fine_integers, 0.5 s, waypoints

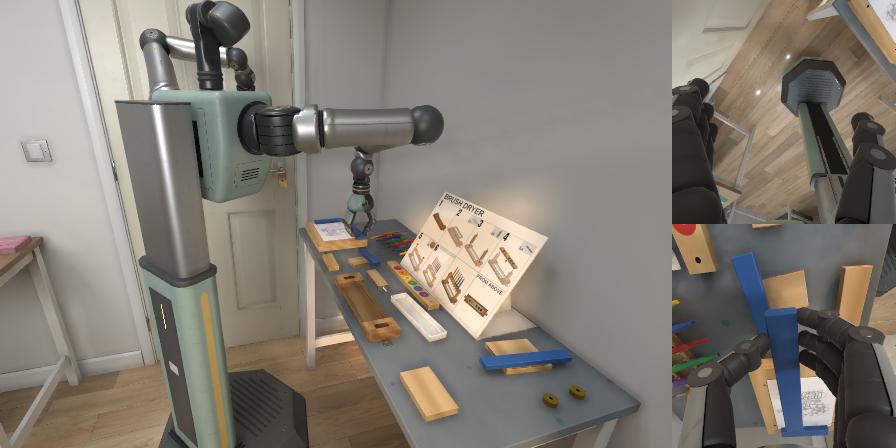R 423 -248 116, 0 0 -100, -79 62 0, 23, tips 0 -21 144, 23 19 146, 0 20 147, -23 20 146. L 398 277 394, 0 0 -100, 0 -100 0, 126, tips 0 76 145, 23 -74 147, 0 -74 147, -23 -74 147. Base. Camera -527 -842 575, 75 55 -36, 60 -80 1
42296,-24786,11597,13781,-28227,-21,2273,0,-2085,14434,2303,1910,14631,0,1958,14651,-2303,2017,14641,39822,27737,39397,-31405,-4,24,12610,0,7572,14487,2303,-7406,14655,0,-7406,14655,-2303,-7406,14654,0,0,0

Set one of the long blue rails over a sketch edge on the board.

48628,-5707,8871,13779,-28271,-80,840,0,-517,13804,2303,1034,14350,0,1083,14379,-2303,1143,14372,39809,27903,39363,-31430,-6,35,12610,0,7572,14487,2303,-7406,14655,0,-7406,14655,-2303,-7406,14655,-9,4,-1
